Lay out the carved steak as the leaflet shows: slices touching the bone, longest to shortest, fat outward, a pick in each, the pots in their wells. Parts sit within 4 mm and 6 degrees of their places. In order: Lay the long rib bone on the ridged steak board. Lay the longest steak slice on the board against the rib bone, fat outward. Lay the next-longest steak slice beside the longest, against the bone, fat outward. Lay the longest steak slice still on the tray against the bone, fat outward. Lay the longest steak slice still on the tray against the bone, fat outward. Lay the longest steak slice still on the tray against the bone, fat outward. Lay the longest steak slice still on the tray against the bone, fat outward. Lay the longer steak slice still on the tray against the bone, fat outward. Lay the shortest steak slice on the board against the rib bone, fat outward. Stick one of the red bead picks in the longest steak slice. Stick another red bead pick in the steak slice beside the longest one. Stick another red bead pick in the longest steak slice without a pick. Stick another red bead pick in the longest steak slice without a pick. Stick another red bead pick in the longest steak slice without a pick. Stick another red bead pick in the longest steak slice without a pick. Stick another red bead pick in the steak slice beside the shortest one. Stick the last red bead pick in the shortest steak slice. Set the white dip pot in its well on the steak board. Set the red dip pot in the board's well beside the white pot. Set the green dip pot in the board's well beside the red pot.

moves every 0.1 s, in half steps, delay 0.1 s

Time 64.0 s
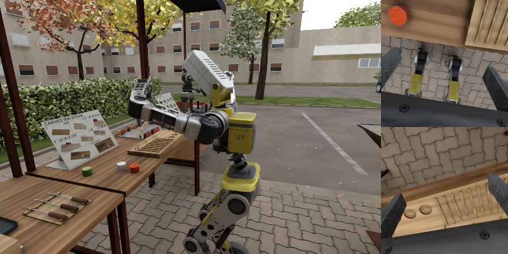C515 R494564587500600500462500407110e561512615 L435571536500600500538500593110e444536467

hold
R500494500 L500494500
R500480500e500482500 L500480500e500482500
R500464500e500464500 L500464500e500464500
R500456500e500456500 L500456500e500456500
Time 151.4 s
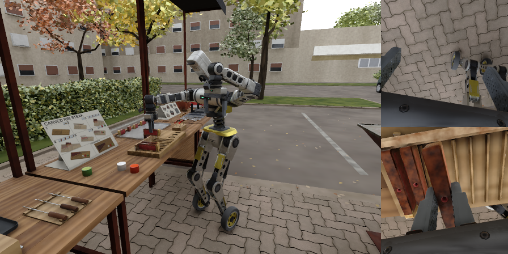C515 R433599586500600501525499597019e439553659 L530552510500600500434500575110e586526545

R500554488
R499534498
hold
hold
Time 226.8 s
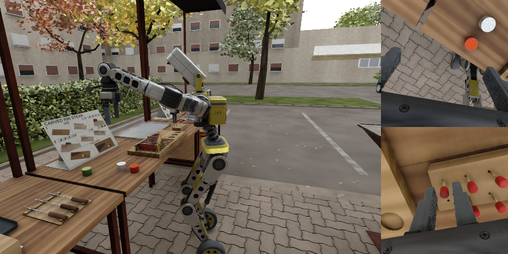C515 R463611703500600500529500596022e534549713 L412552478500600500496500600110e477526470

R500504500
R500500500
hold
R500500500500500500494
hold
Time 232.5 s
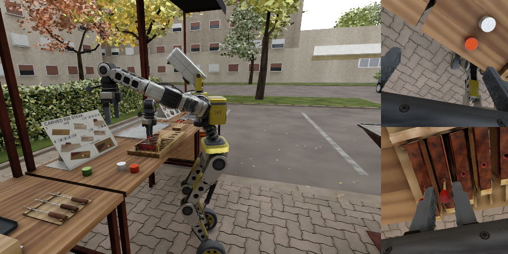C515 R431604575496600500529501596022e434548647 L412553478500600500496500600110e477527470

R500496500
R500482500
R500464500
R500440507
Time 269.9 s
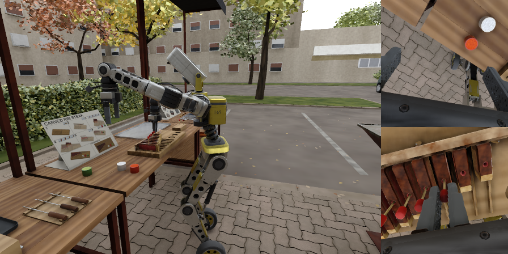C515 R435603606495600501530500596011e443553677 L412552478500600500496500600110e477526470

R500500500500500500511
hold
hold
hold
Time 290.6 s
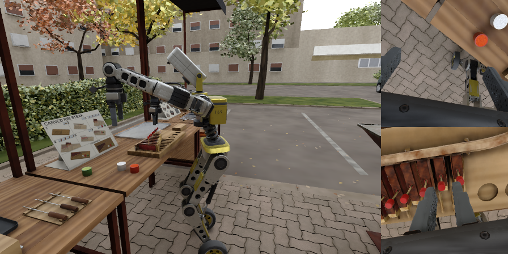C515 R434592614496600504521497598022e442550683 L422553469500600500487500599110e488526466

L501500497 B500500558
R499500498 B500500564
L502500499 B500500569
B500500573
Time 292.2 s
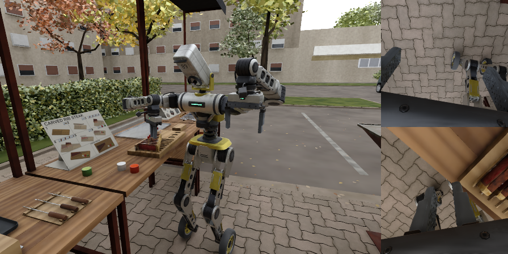C515 R446592535495600499438497578022e398550585 L551552434500600500415500553110e595526483

R498500501 B500500554
B500500547
B500500540
L497500499 B500500533
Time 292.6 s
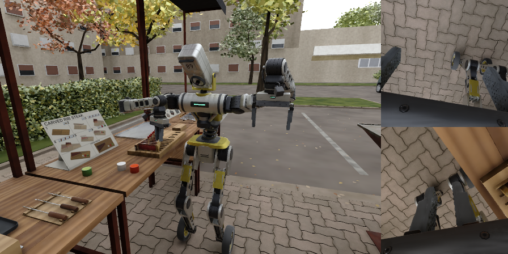C515 R456592523495600498426497567022e400550565 L576552440500600500408500538110e611526497

B500500525
B500500517
R498500501 L497500499 B500500508
B504500502
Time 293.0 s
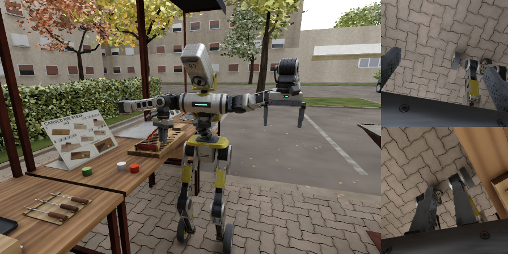C515 R461592518495600498420497560022e403550555 L588552445500600500405500531110e618526504

B513500499
B525500499
B537500500
B547500500
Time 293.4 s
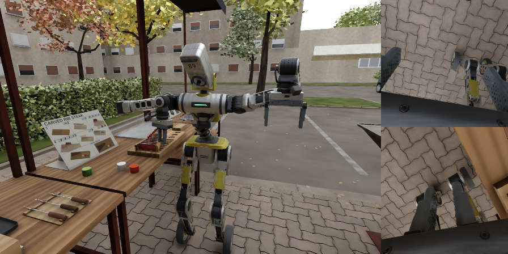C515 R460592513495600497420497560022e401550550 L586552440500600500405500530110e617526499

B555500500
B560500500
B564500500
R500500500 B565500500
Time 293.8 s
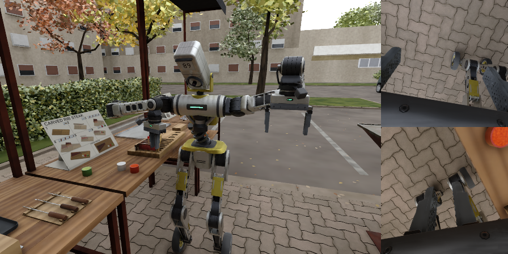C515 R453592491495600498420497560022e394550528 L579552418500600500405500530110e610526477

B564500500
B561500500
B555500500
B548500499
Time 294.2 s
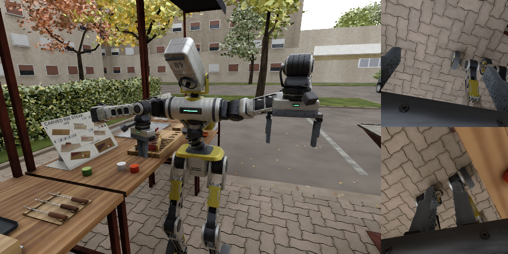C515 R444592464495600498420497560022e385550501 L570553392500600500405500530110e601526451

B538500499
B527500500
B516500500
hold
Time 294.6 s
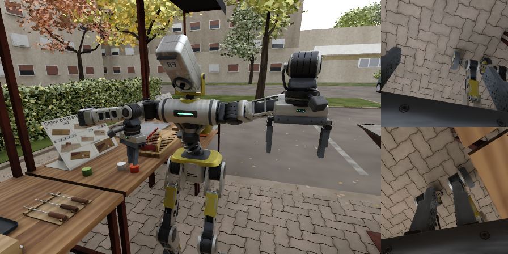C515 R438592448495600498420497560022e380550485 L565553375500600500405500531110e596526434

B500500494
B498500486
B500500478
B501500470
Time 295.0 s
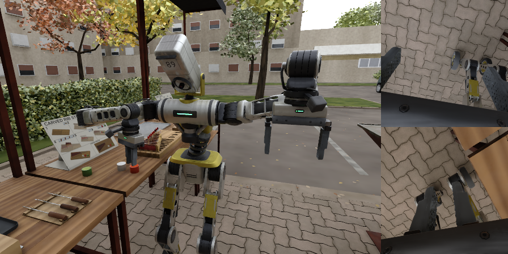C515 R437592448495600498422497562022e379550486 L562552373500600500405500532110e594526431

L499500498 B501500462
R498500501 L497500499 B500500455
B500500449
B500500442
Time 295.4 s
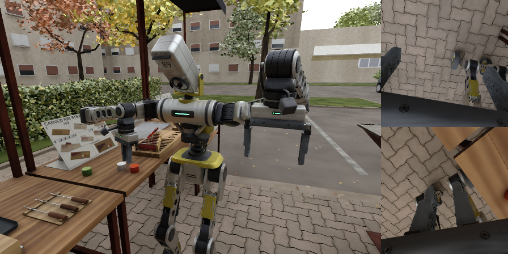C515 R430592455495600498429497570022e376550500 L546552367500600500410500543110e583526421

B500500436
B500500432
R499500503 L498498501 B500500428
B500500424
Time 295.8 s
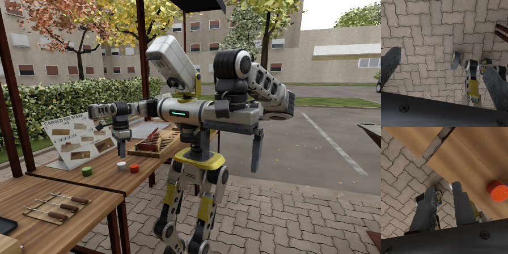C515 R419592470494600499443497582022e375550524 L517553361500600500419500559110e564526407

B500500420
L500500500 B500500418
B500500417
B500500417
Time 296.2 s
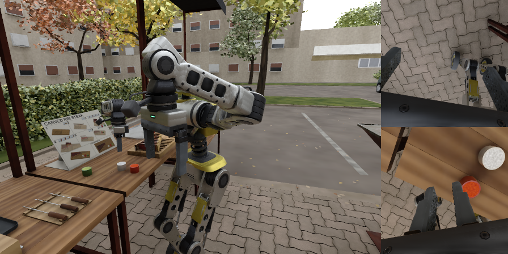C515 R411592491495600501464497593022e381550553 L479552362500600500435500576110e536526395

L500500500 B500500417
B500500419
B500500421
B500500423
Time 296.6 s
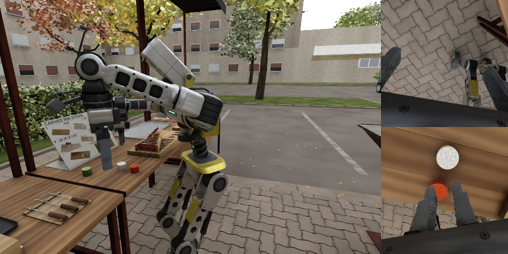C515 R407592514495600502489497599022e394550582 L441552372500600500456500590110e505526390

B500500426
B500500431
B500500436
L502500499 B500500442
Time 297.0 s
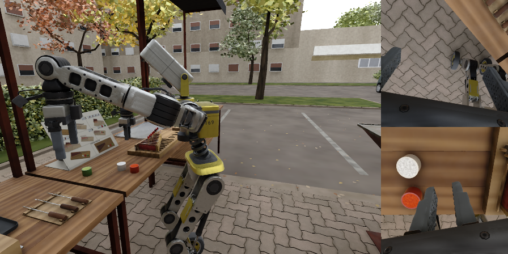C515 R409592535495600503511497599022e411550604 L411552389500600500477500597110e477526393

B500500448
R499500498 B500500454
B500500461
B500500469
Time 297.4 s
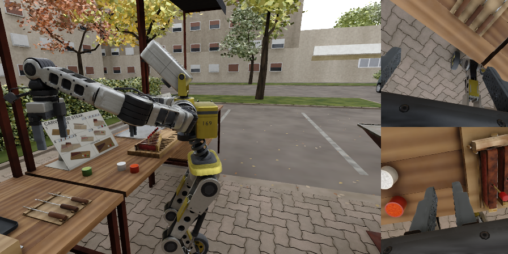C515 R413592549496600504527497596022e426550617 L391552405500600500493500600110e457526398

L502500499 B500500477
B500500485
R501500497 L502500496
hold
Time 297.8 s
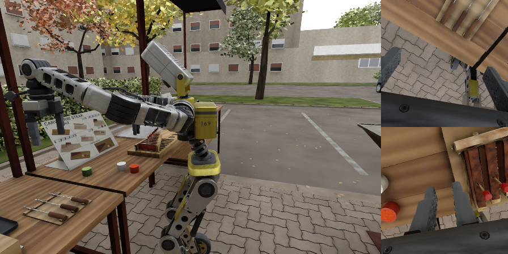C515 R416592556496600504534497594022e434550623 L383552413500600500501500600110e449526401

hold
hold
hold
R498488492500500500540e493484495
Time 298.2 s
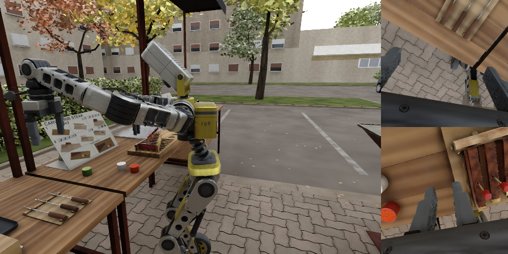C515 R416592555496600504534497594022e434550622 L384552413500600500501500600110e449526401

R493478479500500500540e486466483
R484480452499498498540e467472459
R475490424496498498517
R468496403496498498500
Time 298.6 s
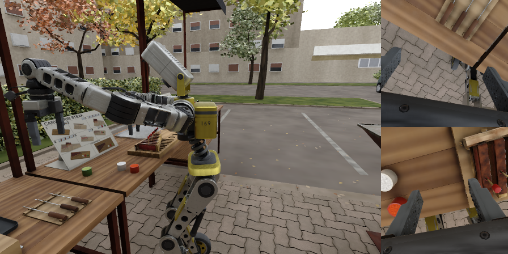C515 R413588548497600504533498594068e430545618 L384552413500600500501500600110e449526401

R463502392496498498500
R465516391
R468532401497498499500
R473550421497498499500
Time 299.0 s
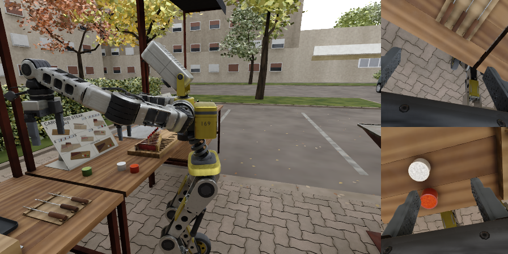C515 R406590525499600502532499595068e419545598 L384552413500600500501500600110e449526401

R479566443497498499500
R486576464
R494574481
R498560492
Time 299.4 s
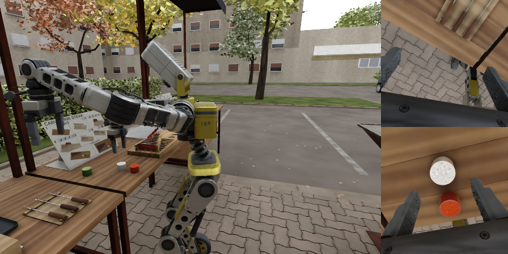C515 R402604514500600501531499595068e415552585 L384552413500600500501500600110e449526401

R499542498
R500520500
hold
R501500502
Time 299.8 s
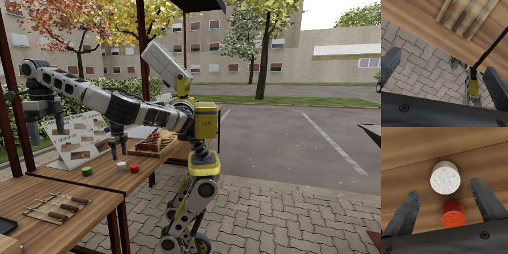C515 R402612514500600501531500595068e416557584 L384552413500600500501500600110e449526401

hold
R500504500
R502518499
R504534500
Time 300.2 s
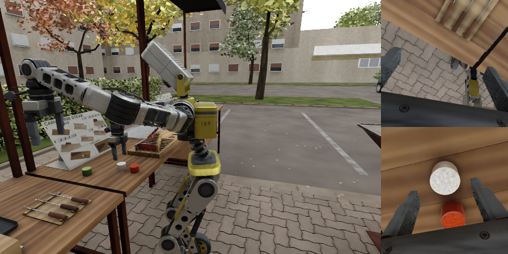C515 R402613514500600500531500595068e416557585 L384552413500600500501500600110e449526401

R504548500
R503552501
R503544501
R500532500
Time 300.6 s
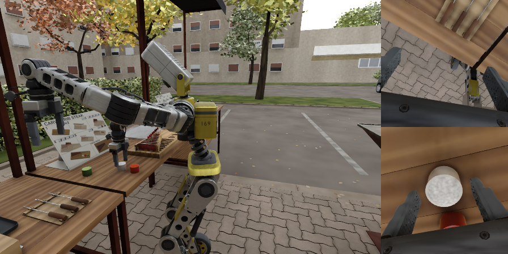C515 R403623514500600501531500595068e416562584 L384552413500600500501500600110e449526401

R500516500
R500504500
hold
R500500500
R500500500499500498495
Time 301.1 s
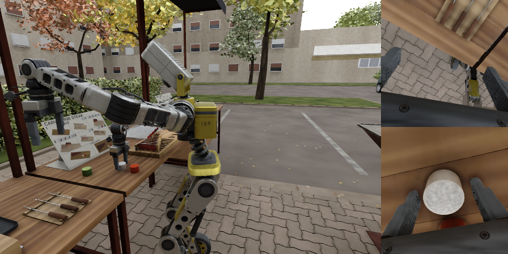C515 R403626514500600500531500595068e417564584 L384552413500600500501500600110e449526401

hold
R500500500500500500495
hold
R500500500500500500495
